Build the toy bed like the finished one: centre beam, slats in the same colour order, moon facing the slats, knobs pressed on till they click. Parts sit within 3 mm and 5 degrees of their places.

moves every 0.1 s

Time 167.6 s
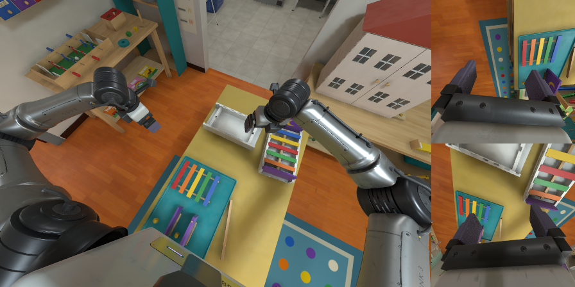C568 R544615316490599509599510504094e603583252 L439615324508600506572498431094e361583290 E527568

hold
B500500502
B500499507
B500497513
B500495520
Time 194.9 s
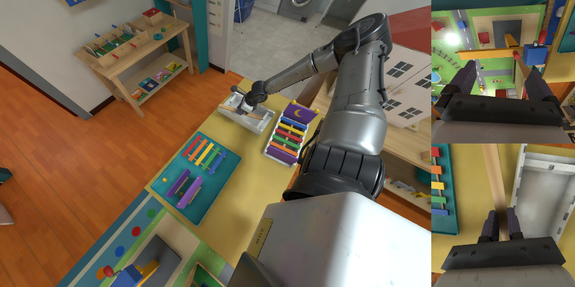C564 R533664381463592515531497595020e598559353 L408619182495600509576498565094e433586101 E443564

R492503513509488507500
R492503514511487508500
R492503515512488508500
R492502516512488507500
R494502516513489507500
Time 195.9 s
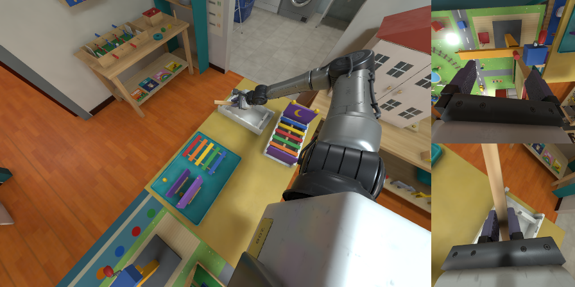C564 R526666397435568533497454589020e606578349 L408619182495600509576498565094e433586101 E443564

R500500516517493503500
R502500516518494502500
R501499516518495502500
R503500515518496502500
R503499514518496501500
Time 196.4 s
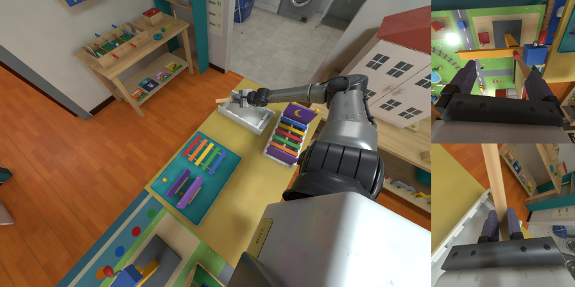C564 R527665406428552545490427568020e611593342 L408619182495600509576498565094e433586101 E443564

R504499514518496500500
R505498514519497500500
R505500513518497500500
R506503511517498500500
R505507510515499499500
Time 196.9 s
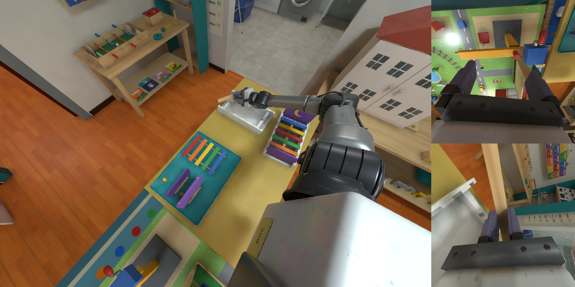C564 R529666413425535556487409540020e611606336 L408619182495600509576498565094e433586101 E443564

R504512507513499499500
R502516505509499500500
R501518503505499500500
R501514502
R501510500501500500500e495502502
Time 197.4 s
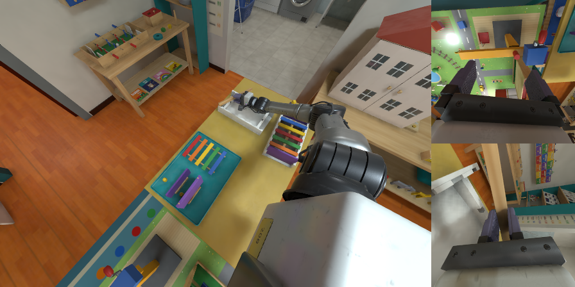C564 R531673415424527559485404526020e606615333 L408619182495600509576498565094e433586101 E443564

R501505500
hold
hold
hold
hold
R500504500
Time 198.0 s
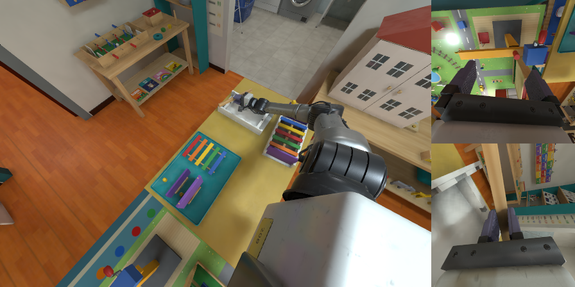C564 R531675415424527559486404525020e606615334 L408619182495600509576498565094e433586101 E443564

R500508500
R499512500
R500513500500500499500
R500511500
R500509500
